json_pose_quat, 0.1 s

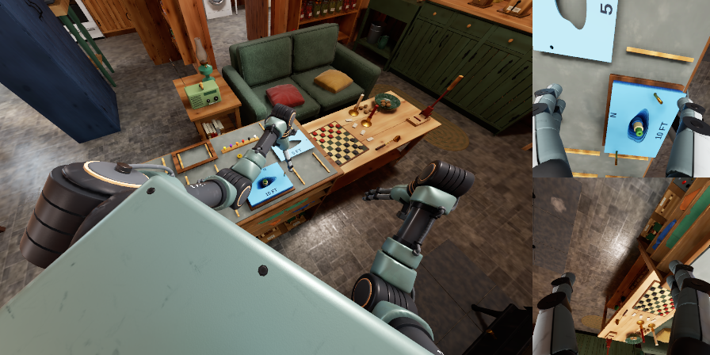R 544 -196 176, 16 0 -99, 0 100 0, 126, tips 0 -75 146, 12 74 147, -12 74 147. L 578 260 106, 0 0 -100, -41 -91 0, 126, tips 0 86 139, 12 -85 140, -12 -85 140. Base. Head 32 58. Camera 110 37 757, 45 28 -85, 53 -85 0
{"right": {"position": [0.544, -0.196, 0.176], "rotation": [0.078, 0.000, 0.997, 0.000], "gripper": 0.126, "thumb": [0.000, -0.075, 0.146], "index": [0.012, 0.074, 0.147], "middle": [-0.012, 0.074, 0.147]}, "left": {"position": [0.578, 0.260, 0.106], "rotation": [0.000, -0.978, 0.207, 0.000], "gripper": 0.126, "thumb": [0.000, 0.086, 0.139], "index": [0.012, -0.085, 0.140], "middle": [-0.012, -0.085, 0.140]}, "base": [0.000, 0.000, 0.000], "head": [0.560, 1.014]}

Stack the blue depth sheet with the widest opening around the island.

{"right": {"rotation": [0.077, 0.000, 0.997, 0.000]}, "left": {"rotation": [0.001, -0.978, 0.207, 0.000], "thumb": [0.000, 0.086, 0.140], "index": [0.012, -0.086, 0.140]}, "base": [0.044, -0.033, 0.056]}
